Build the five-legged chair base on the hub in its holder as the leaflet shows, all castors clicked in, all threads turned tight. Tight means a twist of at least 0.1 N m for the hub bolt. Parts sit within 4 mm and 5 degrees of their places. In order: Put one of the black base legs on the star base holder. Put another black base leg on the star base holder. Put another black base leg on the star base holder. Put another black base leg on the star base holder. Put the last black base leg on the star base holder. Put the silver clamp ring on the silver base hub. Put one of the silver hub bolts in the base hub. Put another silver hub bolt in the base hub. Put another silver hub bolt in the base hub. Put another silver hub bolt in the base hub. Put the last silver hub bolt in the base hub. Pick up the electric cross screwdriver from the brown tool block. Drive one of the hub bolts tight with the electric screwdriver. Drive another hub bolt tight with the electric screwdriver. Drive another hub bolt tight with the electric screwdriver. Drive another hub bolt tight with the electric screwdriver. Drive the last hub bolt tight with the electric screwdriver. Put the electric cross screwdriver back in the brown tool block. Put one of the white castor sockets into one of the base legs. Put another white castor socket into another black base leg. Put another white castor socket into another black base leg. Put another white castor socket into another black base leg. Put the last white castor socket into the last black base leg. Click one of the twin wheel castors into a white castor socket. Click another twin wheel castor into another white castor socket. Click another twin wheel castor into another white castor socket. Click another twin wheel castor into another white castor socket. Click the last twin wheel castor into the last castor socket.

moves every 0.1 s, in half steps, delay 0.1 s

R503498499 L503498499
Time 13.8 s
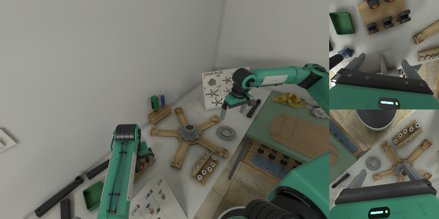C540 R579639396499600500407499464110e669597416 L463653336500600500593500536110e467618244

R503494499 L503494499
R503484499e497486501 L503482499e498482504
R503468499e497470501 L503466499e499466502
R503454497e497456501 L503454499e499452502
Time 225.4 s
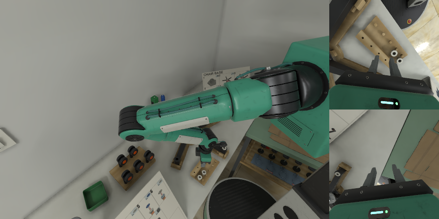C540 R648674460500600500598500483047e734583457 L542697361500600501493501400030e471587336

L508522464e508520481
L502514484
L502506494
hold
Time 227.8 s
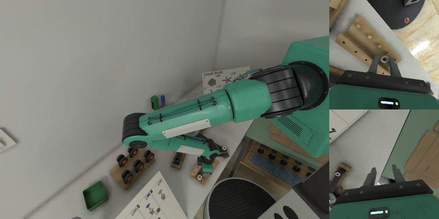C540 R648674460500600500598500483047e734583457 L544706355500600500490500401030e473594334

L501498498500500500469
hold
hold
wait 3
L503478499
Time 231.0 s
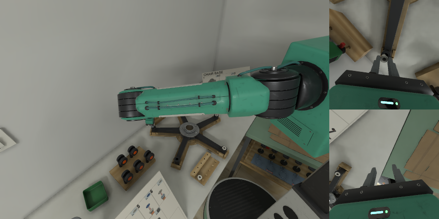C540 R648674460500600500598500483047e734583457 L469691435502597524489524404022e470578348

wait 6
L503498499
L505504498498500499500
L505508498
L504506495
L501500492
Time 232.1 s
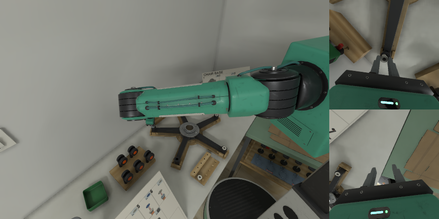C540 R648674460500600500598500483047e734583457 L470692435503597523490524403022e470579349

L502500490497500501500
L502500490496500500500
L503500497488500502500
L503502499480500503500
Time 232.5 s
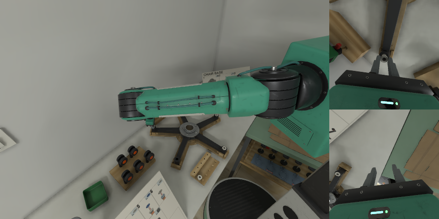C540 R648674460500600500598500483047e734583457 L470692434502598522490522403022e470578349

L504504502478500502500
L502506501480500503500
L502506501482500501500
L502506501484500502500
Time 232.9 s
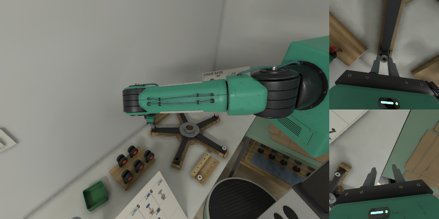C540 R648674460500600500598500483047e734583457 L470694434501600507489507401022e472580356

L502506501488500502500
L502506501493500501500
L504508502
L502508501
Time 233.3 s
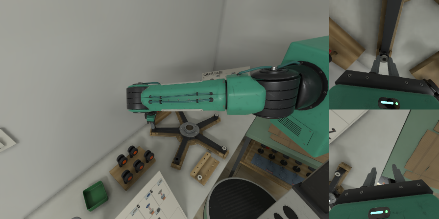C540 R648674460500600500598500483047e734583457 L470695435500600499489499401022e473581361

hold
hold
L503500499500500500510
L503498499500500500508
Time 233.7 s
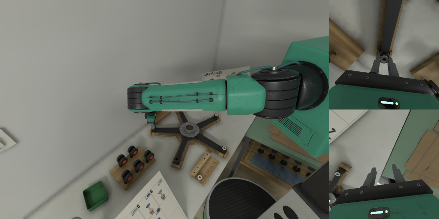C540 R648674460500600500598500483047e734583457 L470696435500600499489499401022e474582362

hold
hold
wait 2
L508484490500502500500
L520472478500504500500
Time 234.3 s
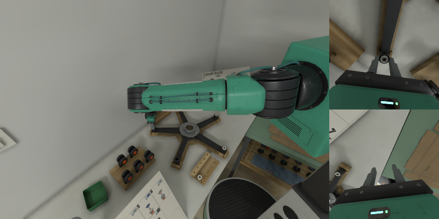C540 R648674460500600500598500483047e734583457 L470696435500600499489499401030e474582362

L540472449500506500500e484472459
L560480421500510500500e482472443
L575486401500512500500e482472432
L581488395500514500500
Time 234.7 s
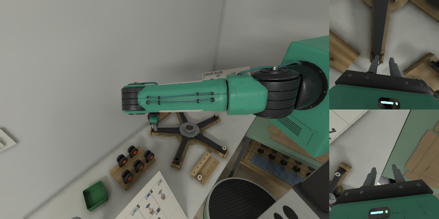C540 R648674460500600500598500483047e734583457 L477692425500600499485499401030e471577354

L584492394500514500500
L584496394500514500500
L585500392501514498500
L584502394501514498500
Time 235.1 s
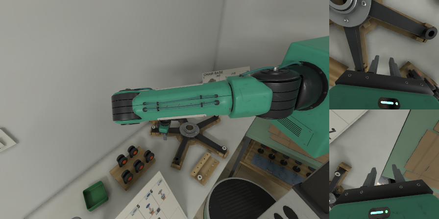C540 R648674460500600500598500483047e734583457 L494690404499600500475500403030e468574338

L585504392500514500500
L584506394500516500500e502500464
L584510394498516499500e502506473
L584514394498514499500e504516474
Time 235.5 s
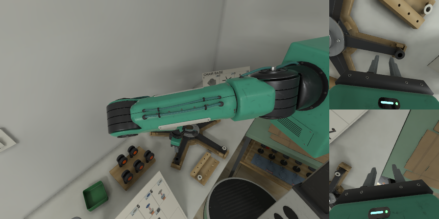C540 R648674460500600500598500483047e734583457 L511692382499600501465500406030e468574327

L585518392500514500500
L581518395501514498500
L572520408501512498500
L559520424500510500500
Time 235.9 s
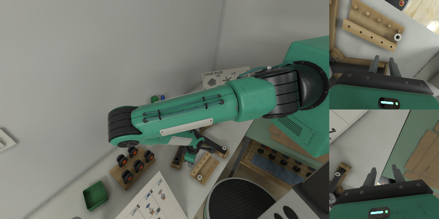C540 R648674460500600500598500483047e734583457 L528695360500600500455500411030e469578323

L539522451e506534500
L523522470500504500500e506528502
L510514487
hold
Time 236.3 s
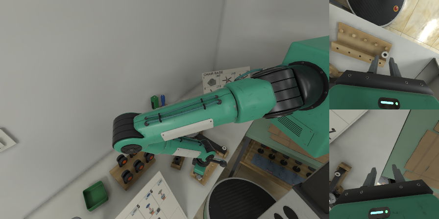C540 R648674460500600500598500483047e734583457 L536700348500600501451500413030e471584323

hold
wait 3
L500500500
hold
hold
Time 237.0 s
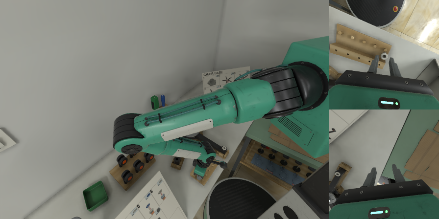C540 R648674460500600500598500483047e734583457 L537701348500600501451501413030e471585323

hold
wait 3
L501512498
L501526498
L501526498
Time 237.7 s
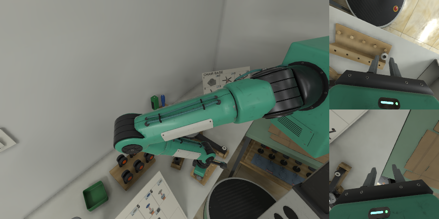C540 R648674460500600500598500483047e734583457 L537702348500600501451501413030e471585323

L503516499500502500500
L501506498
hold
hold
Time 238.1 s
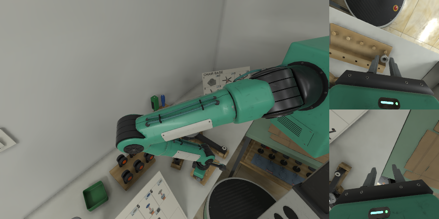C540 R648674460500600500598500483047e734583457 L536706348500600501450501414030e471588325

L503498499500500500469
hold
hold
hold
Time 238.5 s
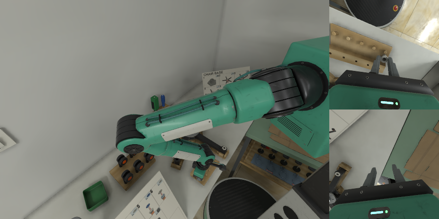C540 R648674460500600500598500483047e734583457 L537706348500600500450500414022e471588325

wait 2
L500478500
L494456504499500502500
L466444525493500506500
L437446550486500507500
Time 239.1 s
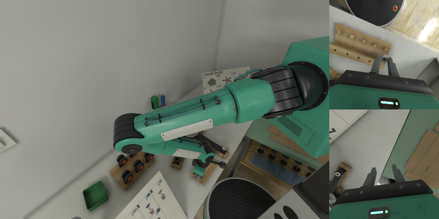C540 R648674460500600500598500483047e734583457 L535700349499600500450499414022e471585323

L413454571481500510500
L404464578480500511500
L412474572480500511500
L426480561483500510500
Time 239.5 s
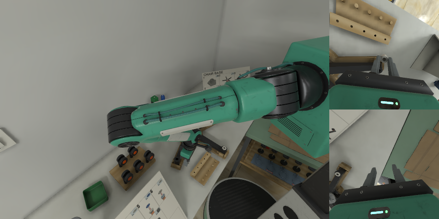C540 R648674460500600500598500483047e734584457 L517691364492599487450485415022e469577322

L449494542489500506500
L468502526494500504500e500504528
L485504511e499500519
hold
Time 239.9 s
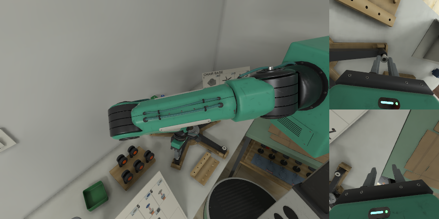C540 R648674460500600500598500483047e734583457 L507690372488597479451476416022e469576328

hold
hold
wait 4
L503502499
L503506497
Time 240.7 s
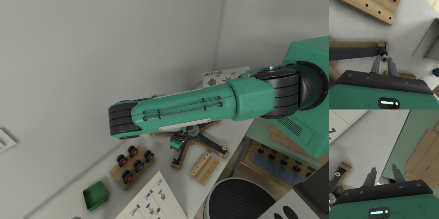C540 R648674460500600500598500483047e734583457 L507691372488597480451476416022e469576328

L503508497
L504506500
L505502504
L505500504
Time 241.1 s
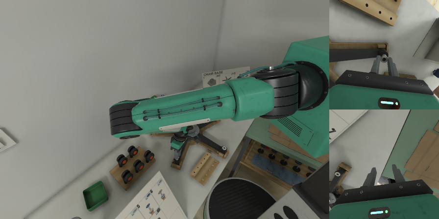C540 R648674460500600500598500483047e734583457 L508692372488597480451476416022e469577330

L503500503503500499500
L504500502511500494500
L502502501519500490500
L501504498522500489500
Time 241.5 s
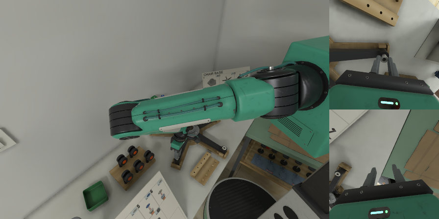C540 R647674460500600500598500483047e734583457 L508693372490598483451481415022e469577329

L501504498519500490500
L501504498515500491500
L499506497512500492500
L500508496511500494500
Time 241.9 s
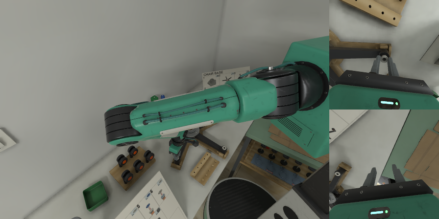C540 R648674460500600500598500483047e734583457 L507694372497600495450494414022e469574321

L500510496509500495500
L502510496
L501508498
L501504498
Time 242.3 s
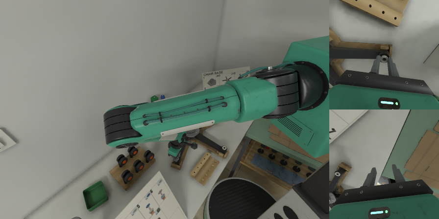C540 R648674460500600500598500483047e734583457 L507696371501600500450500414022e469573319

hold
hold
L501500498499500502510
L501498498499500502509
hold
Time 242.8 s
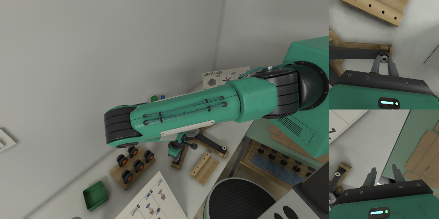C540 R648674460500600500598500483047e734583457 L507697371500600500450500414030e469574320

hold
hold
hold
L492482499502492501500
L478468500502480501506
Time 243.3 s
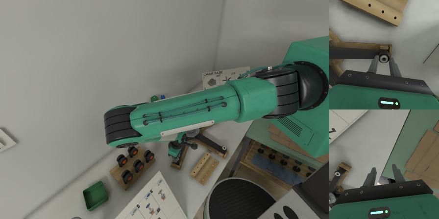C540 R648674460500600500598500483047e734583457 L507696371500600500450500413031e469574320

L454460503501454503500
L431460506501432503506
L411462507500416504500
L404466509500408504506
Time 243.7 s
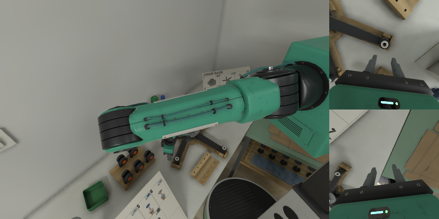C540 R648674460500600500598500483047e734583457 L495688372499600500485500401043e470568312

L402474508500406506500
L404482509498408506504
L415496507498418504500
L429508504498432504500
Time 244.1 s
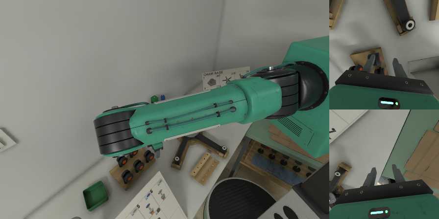C540 R648674460500600500598500483047e734583457 L475684374496600497549499413053e471565308

L450514501498452504500
L467512502498468504500
L485506500499484502500
hold
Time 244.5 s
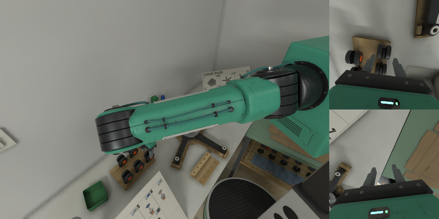C540 R647674460500600500598500483047e734583457 L465687375496600495575500433053e470566311

hold
L503498499500500500500
L503498499
hold
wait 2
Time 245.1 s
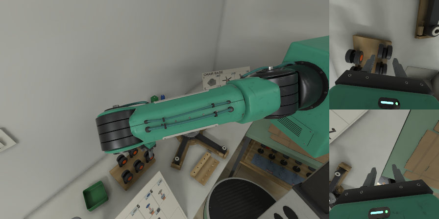C540 R647674460500600500598500483047e734583457 L465687375496600495575499434053e470567311

hold
L504496500
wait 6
L501518498
L501538498
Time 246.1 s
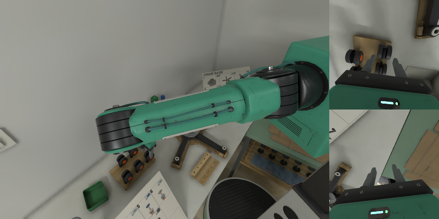C540 R647674460500600500598500483047e734583457 L465687375496600495575499434053e470567311

L501554498
L501554498e494522543
L503542499499502502500
L502522501
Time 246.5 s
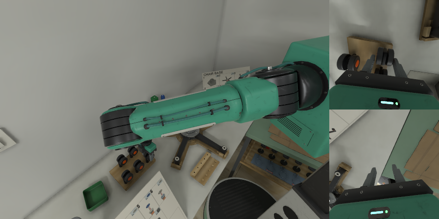C540 R647674460500600500598500483047e734583457 L465697375496600494575499434053e469571317

L503510497
hold
hold
L503496499500500500460
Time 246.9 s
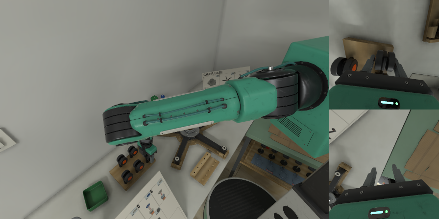C540 R648674460500600500598500483047e734583457 L465701375495600494574500433053e469572320

L503496499500500500460
L503498499500500500460
L503498499500500500490
L503498499500500500490
L503498499500500500490
hold
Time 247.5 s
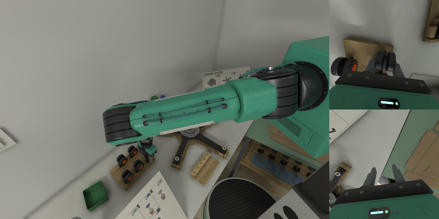C540 R647674460500600500598500483047e734583457 L465701375495600494574499433042e469572320

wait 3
L503474499
L507450503
L538440524503502499500
L573448549503506499500
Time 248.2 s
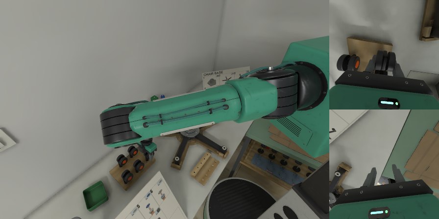C540 R647674460500600500598500483047e734583457 L466695376495600494574500433042e469570317

L596458567500506500500
L606466575500508500500
L611470577501508498500
L612472575501508498500e496520574
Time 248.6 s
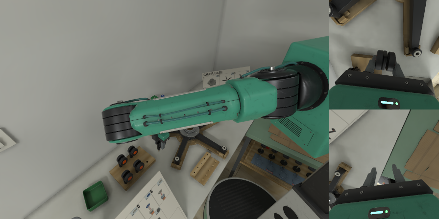C540 R648674460500600500598500483047e734583457 L485687390495600495571500429042e469571321

L612474575503508499500
L610476575503508499500
L614478576501508498500
L613480578501508498500e516528610
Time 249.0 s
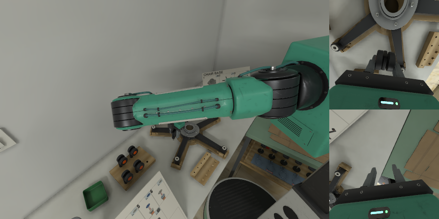C540 R648674460500600500598500483047e734583457 L508682405496600497567500426042e469576337

L613484578501508498500
L611488577501508498500
L614492576501508498500
L612494575503508497500e550530615
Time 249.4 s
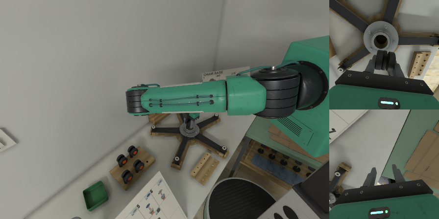C540 R648674460500600500598500483047e734583457 L531679422497600497562499422042e473583360

L613498578503510497500
L611500577503510499500
L613504578503508499500
L612506575503508499500
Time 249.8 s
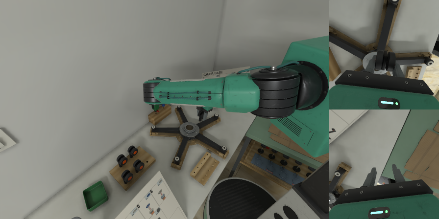C540 R648674460500600500598500483047e734583457 L555679438498600498557500418042e485589383

L612508575503508499500e590524597
L608508574503508499500
L596508567501506498500
L578510553501506498500
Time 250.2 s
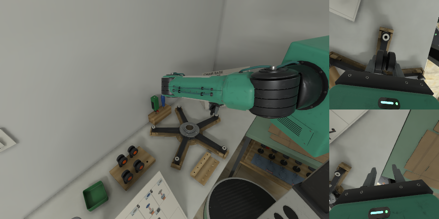C540 R648674460500600500598500483047e734583457 L578681454499600499552500415042e503595403

L553512534
L533512520503502499500
L514508508
hold
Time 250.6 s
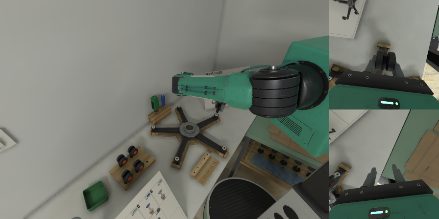C540 R648674460500600500598500483047e734583457 L588684461499600499551500414042e515599410

hold
hold
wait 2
L494498498
hold
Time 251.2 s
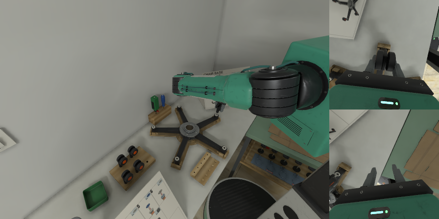C540 R648674460500600500598500483047e734583457 L588684461499600500550500414042e516599411

hold
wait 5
L501500498
L503502499
L501504498
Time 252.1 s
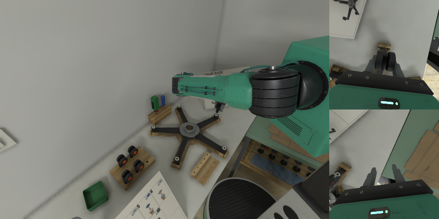C540 R648674460500600500598500483047e734583457 L588684461499600500551500414042e516599410

L499504497
L499506497
L499508497
L499510497
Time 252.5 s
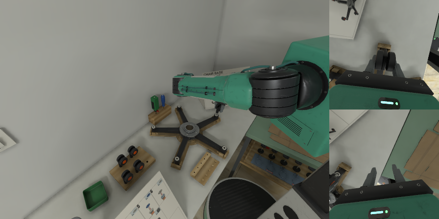C540 R648674460500600500598500483047e734583457 L588686461499600500550500414042e516600410

L499510497
L501508498
L501506498
L499502497
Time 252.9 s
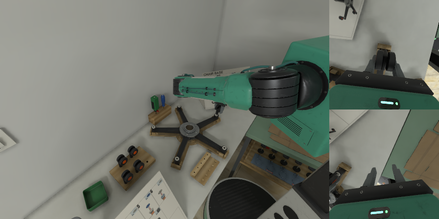C540 R648674460500600500598500483047e734583457 L588688461499600500550500414042e517601410

hold
hold
L499506497e507498505
L499516497
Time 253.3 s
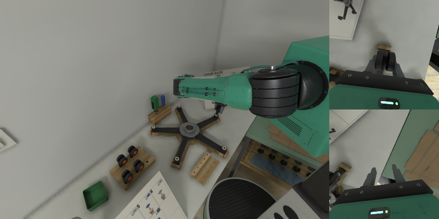C540 R648674460500600500598500483047e734583457 L588689461499600500550500414042e517601410

L499518497
L499516497
L499522497
L499526497
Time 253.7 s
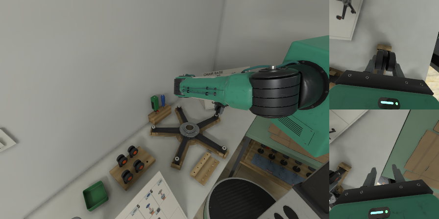C540 R648674460500600500598500483047e734583457 L588690461499600500551500414042e518601411

L500526496
hold
hold
L500514496
L500504496
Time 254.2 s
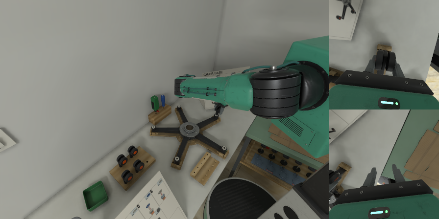C540 R648674460500600500598500483047e734583457 L588691462499600500551500414042e518602411

L500498496
L500496496
L500494496
hold
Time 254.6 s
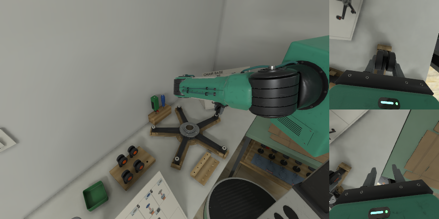C540 R648674460500600500598500483047e734583457 L588691462499600500551500414042e518602410

hold
L499496497500500500513
L499498497
hold
hold
